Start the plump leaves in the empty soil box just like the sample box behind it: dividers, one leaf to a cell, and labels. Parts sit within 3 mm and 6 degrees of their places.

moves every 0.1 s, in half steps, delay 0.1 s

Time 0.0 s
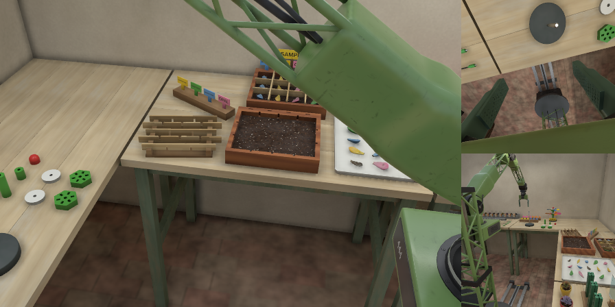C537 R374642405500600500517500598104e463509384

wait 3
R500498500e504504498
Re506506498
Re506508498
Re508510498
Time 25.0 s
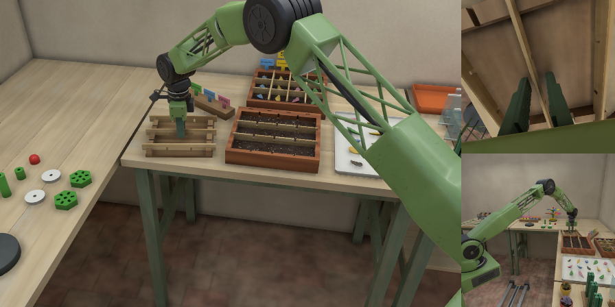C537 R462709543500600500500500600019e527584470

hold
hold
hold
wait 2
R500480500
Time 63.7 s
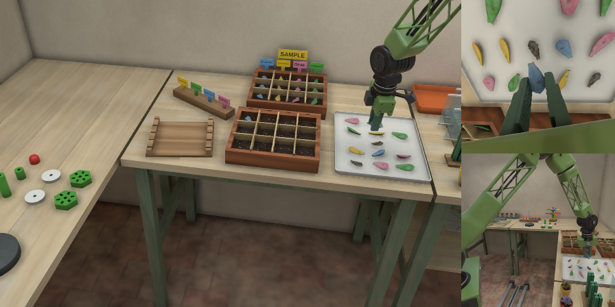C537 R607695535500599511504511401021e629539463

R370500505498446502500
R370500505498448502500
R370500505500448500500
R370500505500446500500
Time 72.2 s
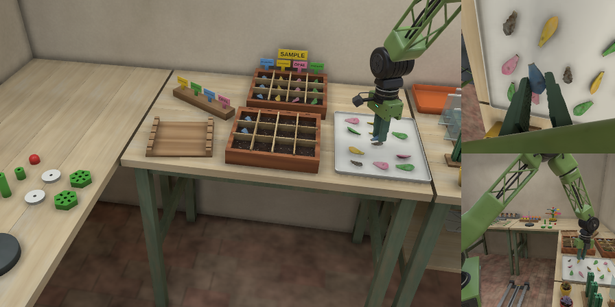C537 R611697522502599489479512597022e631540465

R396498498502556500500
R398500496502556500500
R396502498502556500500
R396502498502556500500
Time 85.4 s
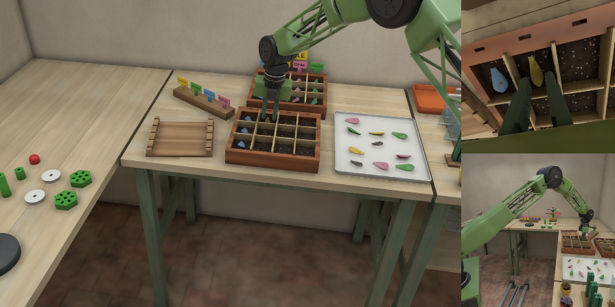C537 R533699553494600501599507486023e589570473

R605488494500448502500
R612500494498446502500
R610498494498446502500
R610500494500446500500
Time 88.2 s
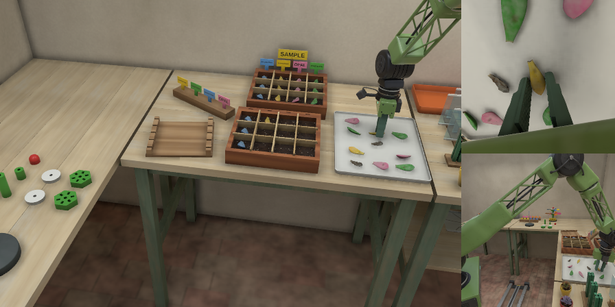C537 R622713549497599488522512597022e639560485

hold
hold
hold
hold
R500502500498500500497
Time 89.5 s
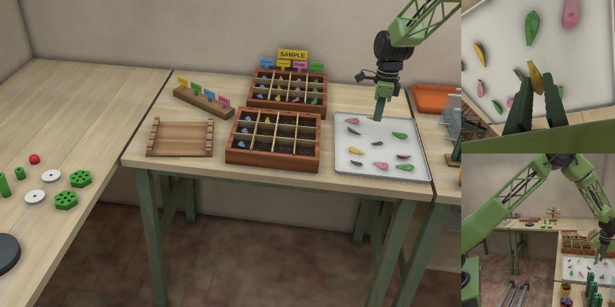C537 R615697548496599489533512594017e638551478

R383496484502554498500
R383500484502554498500
R383500484502552500500
R385500484502552500500
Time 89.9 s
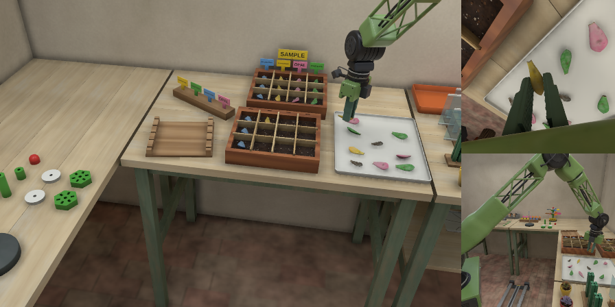C537 R590695544494600493567510574017e624550473

R385500486500554500500
R383500484500554500500
R385500484502554498500
R387500484502554498500
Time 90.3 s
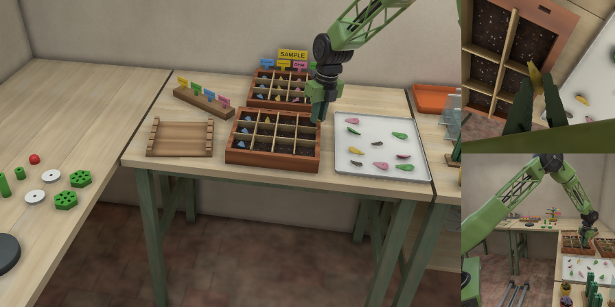C537 R565695541492600496590509542017e610553469

R385502486500554498500
R389502484500552498500
R391500484500550500500
R407498487502544500500
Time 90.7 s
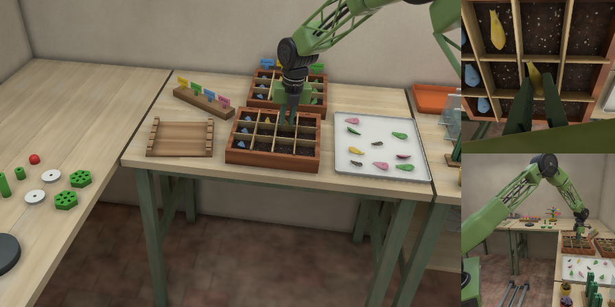C537 R540696537494600499600506504017e595557465

R432502490500532500500
R460500494500520500500
R484498499
R496500500
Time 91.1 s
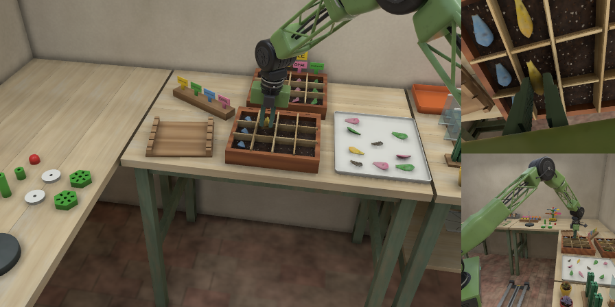C537 R528695535494600501598506483017e586561462

hold
hold
R500516500500508500500
R500530500500514500500
R500538500
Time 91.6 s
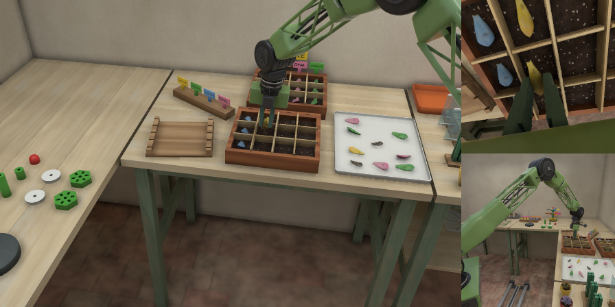C537 R528696535494600501598506481017e586561462

R500534500
R500528500
R500520500
R500510500
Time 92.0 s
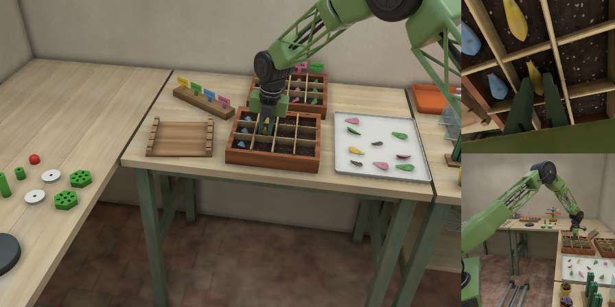C537 R527704535494600501597506477017e584565464

R500506500
hold
hold
R500500500500502500505
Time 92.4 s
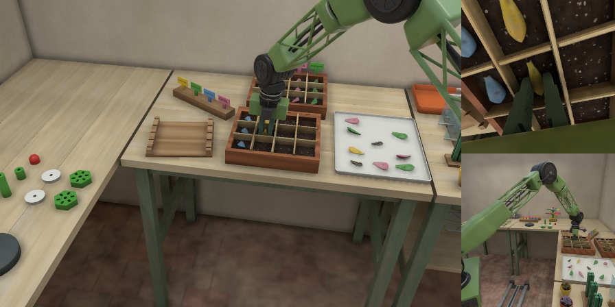C537 R528706535494600502597506477017e584566465

hold
R500500500500500500500
hold
hold
hold
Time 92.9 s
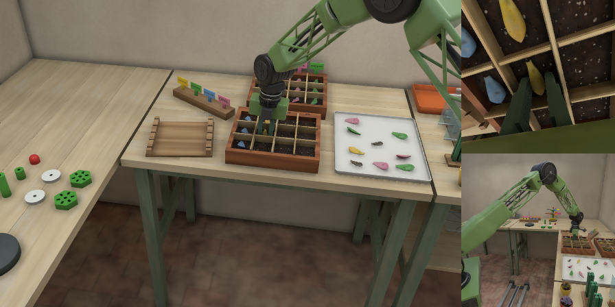C537 R528706535494600502597506477022e584566465

R500480500
R502460500500502500500
R518448497500514500500
R536454496500530500500
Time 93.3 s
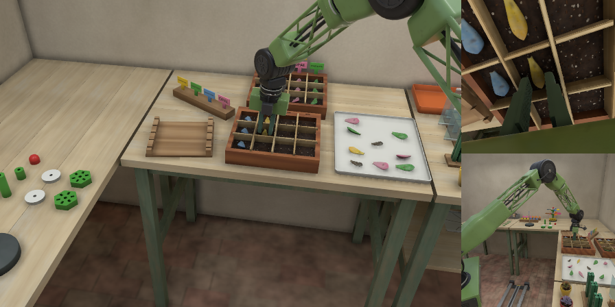C537 R528700535494600502597506475022e585564463

R552472493500542502500
R561490491500550502500
R565500492502552502500
R567498492502554500500
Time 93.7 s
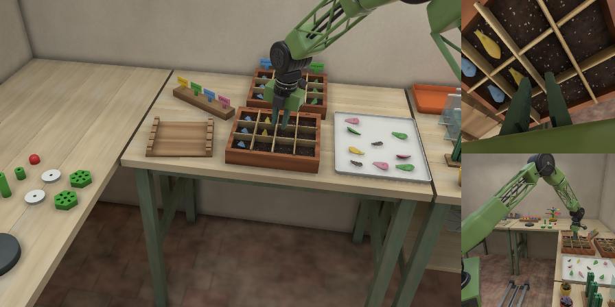C537 R539695534494600504583508445022e592556461

R569498492500554500500
R567502492500554500500
R567500492502554500500
R567498490502552500500
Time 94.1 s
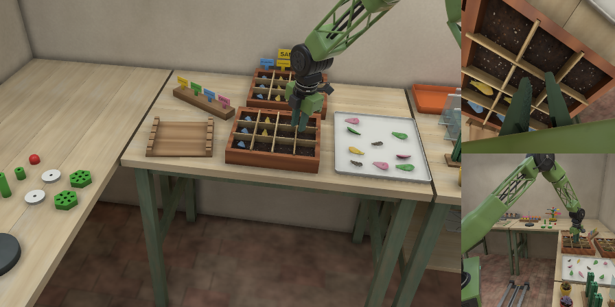C537 R554695532495600507555509417022e599550460

R567500492502552500500
R569500492502554500500
R569500492502554500500
R567500492502554500500
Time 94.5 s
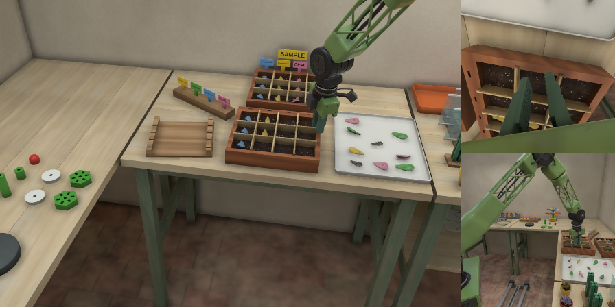C537 R569695530498599510519511402022e606545459

R567500492500554500500
R569500490500554500500
R569500490502554498500
R567502490502552498500
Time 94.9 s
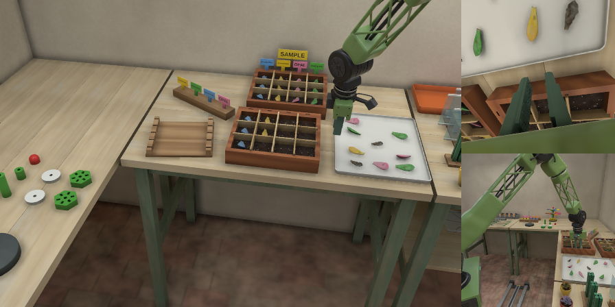C537 R583695528502599511479511403022e613541458

R563518489502550498500
R556534493500544498500
R536546496500528500500
R514546499500512500500
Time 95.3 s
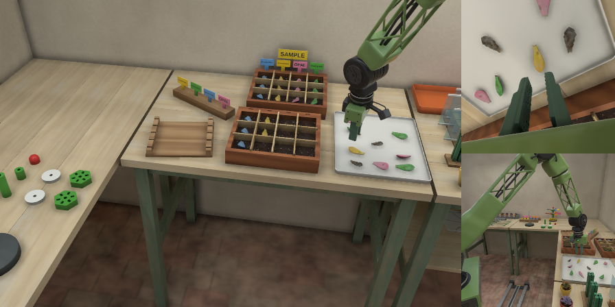C537 R596700526507599511447513416022e618541460

R504530498
hold
hold
hold
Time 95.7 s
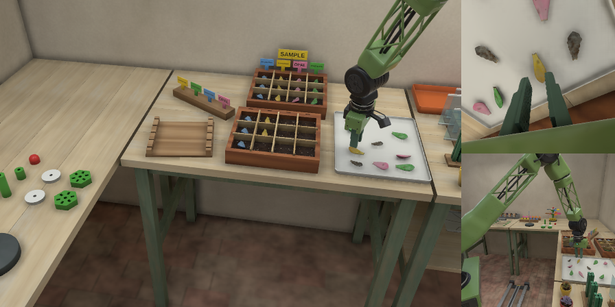C537 R597705526507599511445513417022e618544464

R500518500
R500534500
R500540500
R500530500
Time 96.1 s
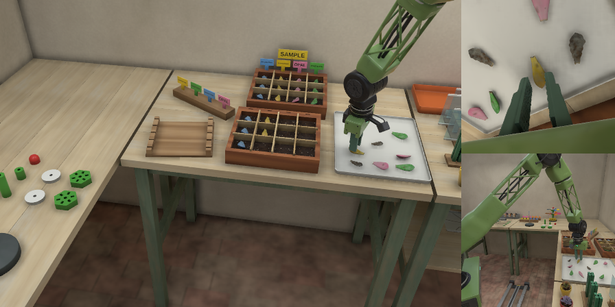C537 R597710526507599510445512417022e617546466

R500516500
R500510500
hold
R500504500500500500497
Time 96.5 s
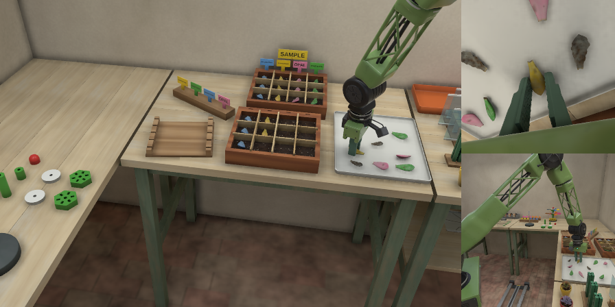C537 R597713526507599510445513417021e616549468

hold
hold
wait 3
R500502500500500500497
R500502500500500500496
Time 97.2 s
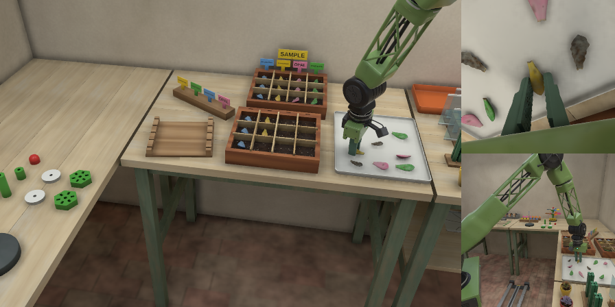C537 R597713526507599510445512417018e616549468

R500502502500500500508
hold
R500490502502500500490
R500470500502500498492
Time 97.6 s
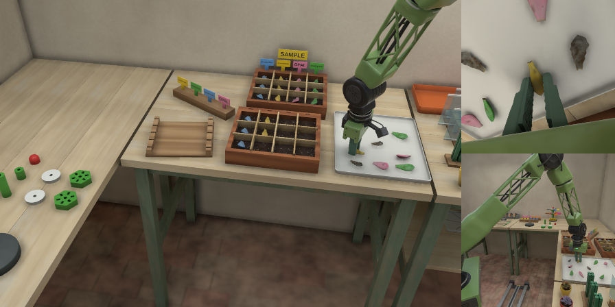C537 R597713526507599510445512417017e616549468

R494440498500496500500
R484414499500488500500
R466420496500474500506
R450454493498462500500
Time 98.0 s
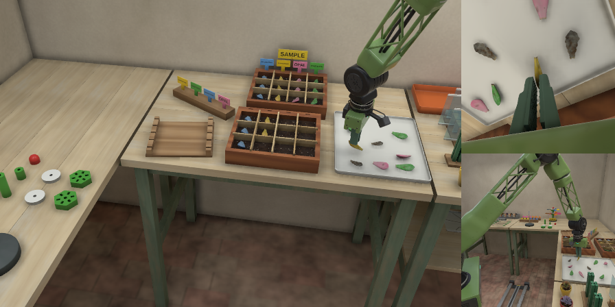C537 R595702526506599511448513415007e618542462

R462490496498472500500
hold
hold
R510512509500500500505
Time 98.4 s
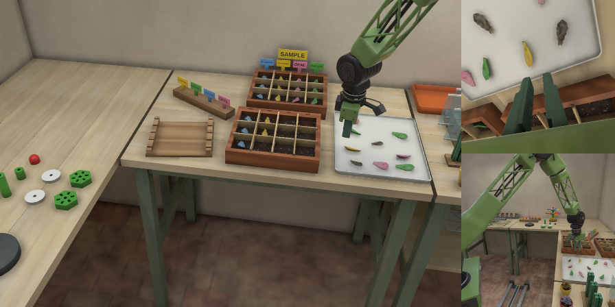C537 R588696525505599512465512407017e616539457

R521522515500498500500
R527528520
R525524517
R513516511
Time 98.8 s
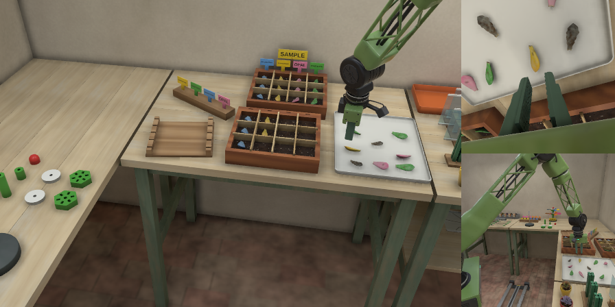C537 R592699528504599512466512407022e617542461

hold
hold
hold
hold
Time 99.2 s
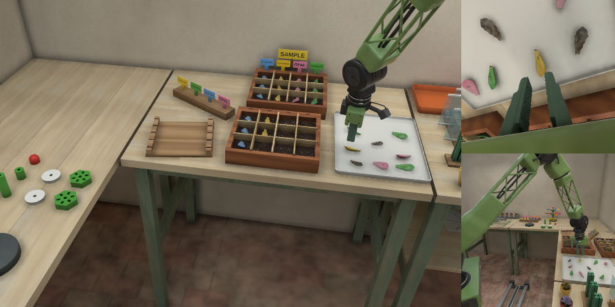C537 R594701529504599512466512407022e618543463

R500500500
R502504502498500502500
R506512504492500504500
R508518506486502505500
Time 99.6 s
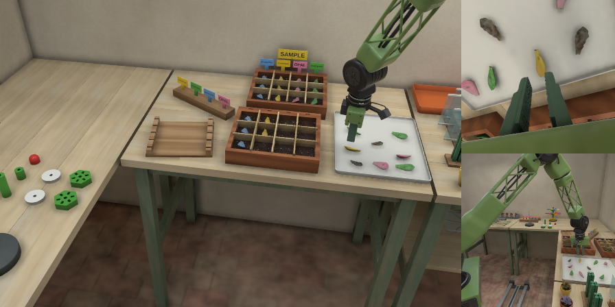C537 R594702529504599510465511407022e618543463

R508522506484502505500
R504524506488500505500
R502526502
R500522500
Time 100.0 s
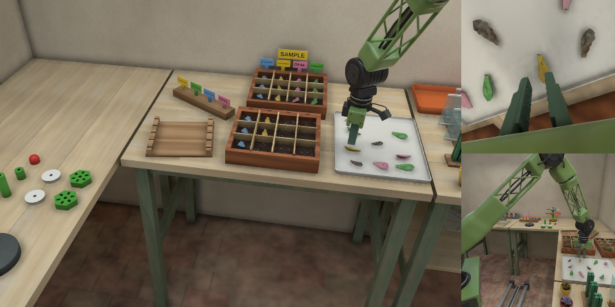C537 R595707531500600500465500406022e620548469

R500516500
R500512500
R498508498
R498506494
